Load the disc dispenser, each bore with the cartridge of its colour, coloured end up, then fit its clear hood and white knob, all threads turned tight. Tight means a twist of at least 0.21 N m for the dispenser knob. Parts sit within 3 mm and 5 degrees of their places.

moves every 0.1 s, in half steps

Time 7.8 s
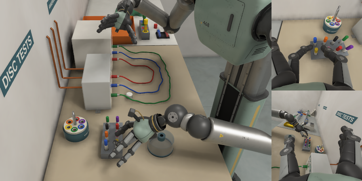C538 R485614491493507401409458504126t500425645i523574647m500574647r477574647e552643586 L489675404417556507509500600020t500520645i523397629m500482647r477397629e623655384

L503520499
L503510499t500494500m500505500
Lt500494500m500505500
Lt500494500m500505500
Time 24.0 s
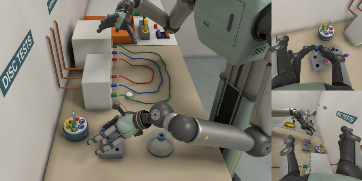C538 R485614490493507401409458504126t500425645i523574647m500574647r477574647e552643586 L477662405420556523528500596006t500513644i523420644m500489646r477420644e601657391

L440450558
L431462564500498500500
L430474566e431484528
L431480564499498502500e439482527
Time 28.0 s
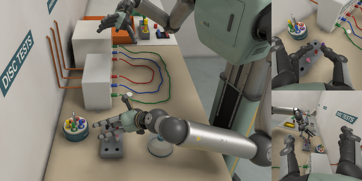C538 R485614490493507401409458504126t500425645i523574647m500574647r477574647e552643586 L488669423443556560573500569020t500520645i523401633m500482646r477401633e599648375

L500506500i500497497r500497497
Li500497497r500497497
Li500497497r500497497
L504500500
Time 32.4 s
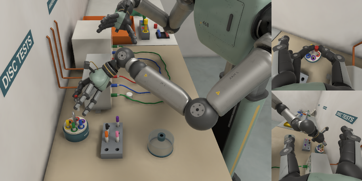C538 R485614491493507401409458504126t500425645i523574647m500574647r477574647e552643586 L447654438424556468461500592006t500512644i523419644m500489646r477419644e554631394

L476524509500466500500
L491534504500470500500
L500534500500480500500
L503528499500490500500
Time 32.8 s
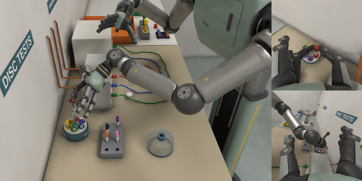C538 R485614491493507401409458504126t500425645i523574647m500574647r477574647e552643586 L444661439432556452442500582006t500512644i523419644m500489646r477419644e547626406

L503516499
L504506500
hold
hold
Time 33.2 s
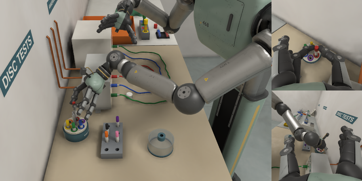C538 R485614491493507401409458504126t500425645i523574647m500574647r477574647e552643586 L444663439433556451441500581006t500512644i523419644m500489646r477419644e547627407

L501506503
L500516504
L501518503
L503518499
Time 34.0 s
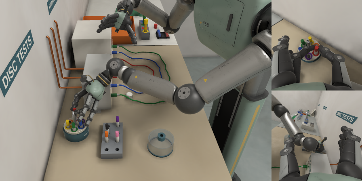C538 R485614491493507401409458504126t500425645i523574647m500574647r477574647e552643586 L444674440433557451441500581006t500512644i523419644m500489646r477419644e548630411

L503528499t500497499m500505498
L503518499t500501500m500499500
L503508499
Lt500501500
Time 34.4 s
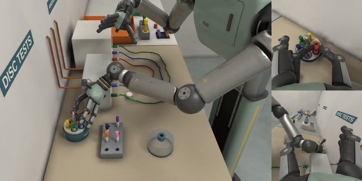C538 R485614491493507401409458504126t500425645i523574647m500574647r477574647e552643586 L444677440433556451441500581010t500514644i523419644m500486646r477419644e549632413

Lt500501500m500500499
Lt500502500m500499500
Lm500499500
L503494499
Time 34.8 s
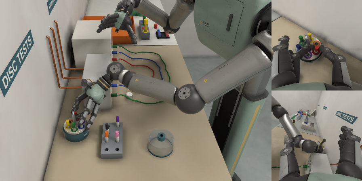C538 R485614491493507401409458504126t500425645i523574647m500574647r477574647e552643586 L444677440433556451441500581012t500515645i523419644m500486646r477419644e549632413

L503478499i500492495m500499500r500492495
L504458498500502500500t500502500i500488492m500498500r500488492
L504432498500512500500t500504500i500487492m500496500r500487492
L509414496500522500500i500487491r500487491
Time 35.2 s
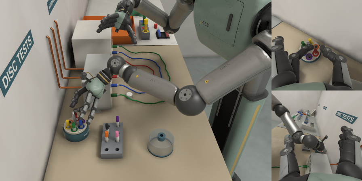C538 R485614491493507401409458504126t500425645i523574647m500574647r477574647e552643586 L444666440430556455446500584017t500518645i523406636m500483646r477406636e549631409

L523408483500528500500i500490492r500490492
L542418471500530500500
L562444455502532501500i500496496r500496496
L578472443503532499500
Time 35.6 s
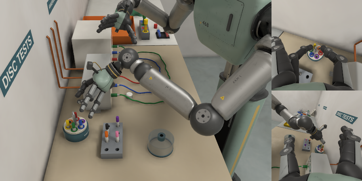C538 R485614491493507401409458504126t500425645i523574647m500574647r477574647e552643586 L453652433422556473467500594020t500520645i523402633m500482646r477402633e559634391

L585496440502530501500i500496496r500496496e630574445
L583508444502530501500e642578477
L578520443502530501500e654582512
L574528443501528503500e647574545
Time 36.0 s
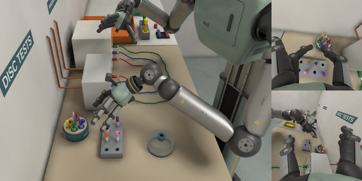C538 R485614491493507401409458504126t500425645i523574647m500574647r477574647e552643586 L469653422418556489486499599020t500520645i523402633m500482646r477402633e589651386

L559546453499528502500e618550544
L543566465500528500500i500496496r500496496e584524518
L523564481500520500500e548506497
L509548492500514500500e523500492
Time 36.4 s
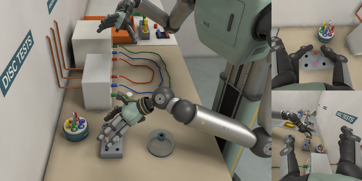C538 R485614491493507401409458504126t500425645i523574647m500574647r477574647e552643586 L479667414417556505506500600020t500520645i523402633m500482646r477402633e609658391

L504526498e509498496
L503508499i500496496r500496496
hold
hold
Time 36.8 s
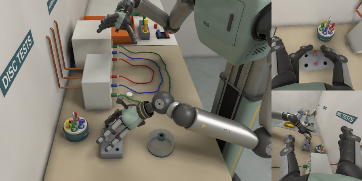C538 R485614491493507401409458504126t500425645i523574647m500574647r477574647e552643586 L479669414417556507508500600020t500520645i523402634m500482646r477402634e610658390

L501512498
L501526498i500496496r500496496
L502532497
L504530498t500499500i500495495m500501500r500495495
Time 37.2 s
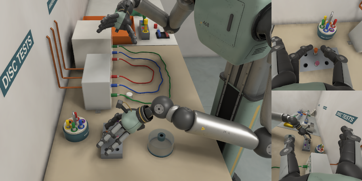C538 R485614491493507401409458504126t500425645i523574647m500574647r477574647e552643586 L478675414417556507508500600020t500520645i523403634m500482646r477403634e612658391

L503528499t500496500m500504500
L503522499
Lt500496500m500504500
L503502499t500496500m500504500
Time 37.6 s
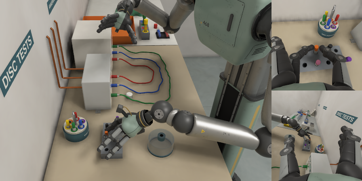C538 R485614491493507401409458504126t500425645i523574647m500574647r477574647e552643586 L479678414417556507508500600012t500516645i523402633m500486646r477402633e613658391

Lt500496500m500504500
Lt500496500m500504500
Lt500499499m500503499
Lt500494497i500497498m500510495r500497498
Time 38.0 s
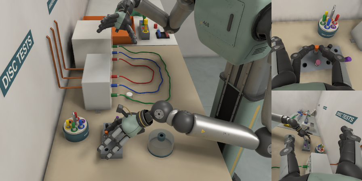C538 R485614491493507401409458504126t500425645i523574647m500574647r477574647e552643586 L479679414417556507508500600009t500514645i523402633m500488647r477402633e613658391

Lt500490495i500501501m500517492r500501501
Lt500488495i500505503m500518492r500505504
Li500507505r500507505
Li500506505r500507505
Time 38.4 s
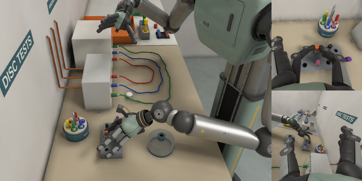C538 R485614491493507401409458504126t500425645i523574647m500574647r477574647e552643586 L479679414417556507508500600006t500513644i523407637m500489646r477407637e613658391

Li500507504r500505503
L503496499i500507504r500506504
L503480499i500506504r500506504
L501460498i500507504r500506503
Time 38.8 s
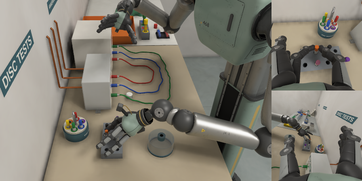C538 R485614491493507401409458504126t500425645i523574647m500574647r477574647e552643586 L479677414417556507508500600006t500513644i523414641m500489646r477413641e613658391

L499436502500498500500e476496493
L493418505500494500500i500503501r500502501e462496499
L473418515500490500500i500502501r500504502e439498514
L452428528500486500500i500502501e419496521
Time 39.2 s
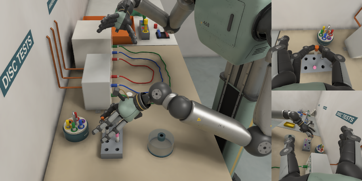C538 R485614490493507401409458504126t500425645i523574647m500574647r477574647e552643586 L474660416417556502503500600006t500513644i523419644m500489646r477419644e605658392

L434442539500484500500e405484513
L425456543500484500500e399470500
L422460543500482500500
L425462543498482499500
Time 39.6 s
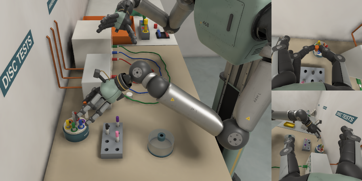C538 R485614491493507401409458504126t500425645i523574647m500574647r477574647e552643586 L457650425418556492490500599006t500513644i523421645m500489646r477420645e583652393

L425462543497484501500
L425468543499484502500
L432500539500482500500
L444534533500484500500
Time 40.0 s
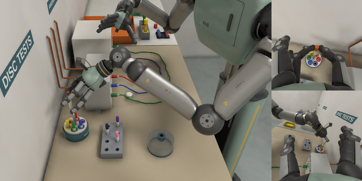C538 R485614491493507401409458504126t500425645i523574647m500574647r477574647e552643586 L441648434420557481477500597006t500513644i523421645m500489646r477420645e562640397

L468560516499484502500
L491572504501486503500e484488507
L504560498501492503500
L506538497
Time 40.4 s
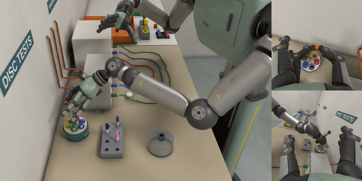C538 R485614491493507401409458504126t500425645i523574647m500574647r477574647e552643586 L438661435421556474469500595006t500513644i523421645m500489646r477420645e557637400

L504518500
L503506502501500498500
hold
hold
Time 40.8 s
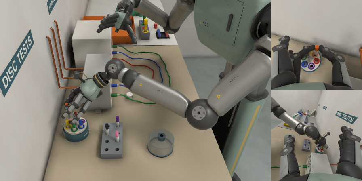C538 R485614491493507401409458504126t500425645i523574647m500574647r477574647e552643586 L438663436421556475469500595006t500513644i523421645m500489646r477420645e557637400

L502508497
L503518495
L504522498
L503522499
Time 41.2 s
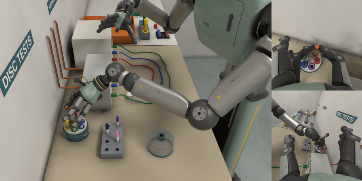C538 R485614491493507401409458504126t500425645i523574647m500574647r477574647e552643586 L438667435421556475469500595006t500513644i523421645m500489646r477420645e558638401

L503528499
L503532499t500492497i500501500m500513495r500501500
L504530500t500497499m500505498
L502522501t500501500i500499500m500501500r500499500
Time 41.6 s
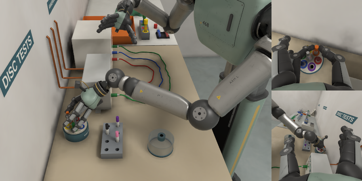C538 R485614491493507401409458504126t500425645i523574647m500574647r477574647e552643586 L438673435421556475469500595007t500513644i523422645m500488646r477422645e559639402

L503514502i500499500m500500499r500499500e497498501
Lt500501500m500500499
Lt500501500
Lt500502500m500500499
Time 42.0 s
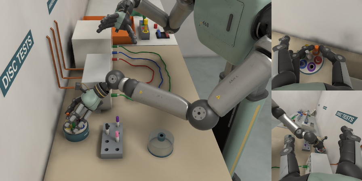C538 R485614491493507401409458504126t500425645i523574647m500574647r477574647e552643586 L438675435421556475469500595011t500515644i523421645m500486646r477420645e559639402

Lm500501500
Lt500501500
hold
L503488499
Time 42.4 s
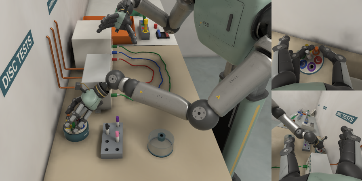C538 R485614491493507401409458504126t500425645i523574647m500574647r477574647e552643586 L438675435421556475469500595012t500516644i523421645m500486646r477420645e559639402

L503468499
L504442500t500502500m500498500
L509420500i500499499r500499499
L526416499t500503500i500488493m500497500r500488493
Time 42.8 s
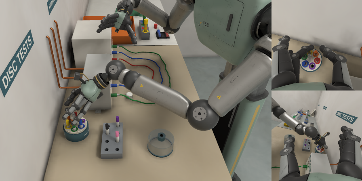C538 R485614491493507401409458504126t500425645i523574647m500574647r477574647e552643586 L439662435421556475469500595015t500517644i523420644m500484646r477420644e558638400

L552424497500502500500t500503500i500486492m500497500r500484490
L578452496i500485491r500485491e522494446
L596488497i500488491r500488491
L606512496i500492493r500492494
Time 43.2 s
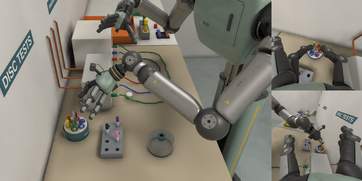C538 R485614491493507401409458504126t500425645i523574647m500574647r477574647e552643586 L456654435421556476470500595020t500520644i523402634m500482646r477402633e563636389

L606522496500502500500i500494495
L606524496r500497497
L606524496i500498498r500499499
L598532494498500499500
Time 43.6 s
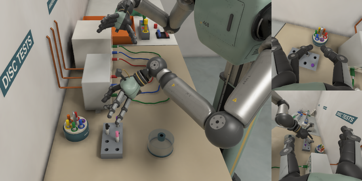C538 R485614491493507401409458504126t500425645i523574647m500574647r477574647e552643586 L478658435420555477472499596020t500520644i523399630m500482646r477398630e565626373

L582548494i500499499
L557552493i500496496
L528546495i500496496
L510532499
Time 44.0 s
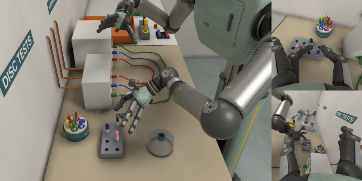C538 R485614491493507401409458504126t500425645i523574647m500574647r477574647e552643586 L487669435420555477472500596020t500520644i523400631m500482646r477398629e558613369

Li500498498
hold
hold
hold
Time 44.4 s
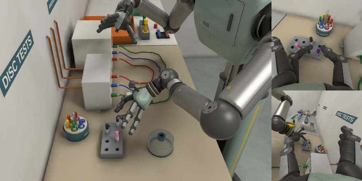C538 R485614491493507401409458504126t500425645i523574647m500574647r477574647e552643586 L487669435420556477472500596020t500520644i523400632m500482646r477398629e558613370

L501510503e500516512
L498520508e499522518
L499526511500502500500e502526517
L499522506t500499500m500501500e502522513
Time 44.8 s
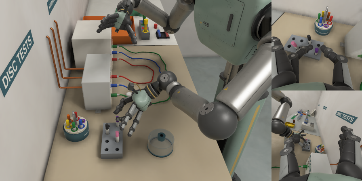C538 R485614491493507401409458504126t500425645i523574647m500574647r477574647e552643586 L486674437420556477473500596020t500520644i523400632m500482646r477398629e558617373

L503522502t500496500m500504500e503520511
L503518499
L503510499t500496500m500504500
Lt500496500m500504500
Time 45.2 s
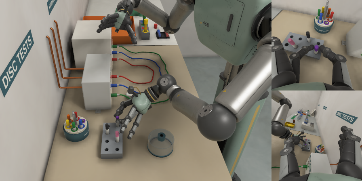C538 R485614491493507401409458504126t500425645i523574647m500574647r477574647e552643586 L486677437420556477473500596013t500516644i523400632m500485646r477398629e559620374

Lm500504500
Lt500496500m500504500
Lt500499500m500503499
Lt500494497i500500499m500510495r500504503
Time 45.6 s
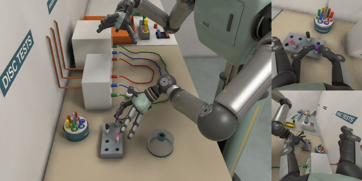C538 R485614491493507401409458504126t500425645i523574647m500574647r477574647e552643586 L486677437420556477473500596009t500514645i523400632m500488647r477398629e559620374

Lt500490495i500503502m500517491r500506505
Lt500489495i500505504m500517492r500506505
Lt500489495i500505504r500506505
Li500503502m500517493r500506505
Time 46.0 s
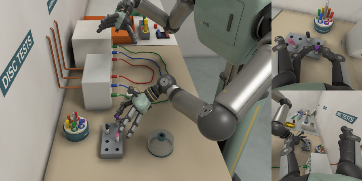C538 R485614491493507401409458504126t500425645i523574647m500574647r477574647e552643586 L486677437420556477473500596006t500513644i523408638m500489645r477405636e559620374

Li500502501r500507505
L504496500i500502501r500507504
L504482500i500504502r500504503
L503462499i500505503m500517492r500505503
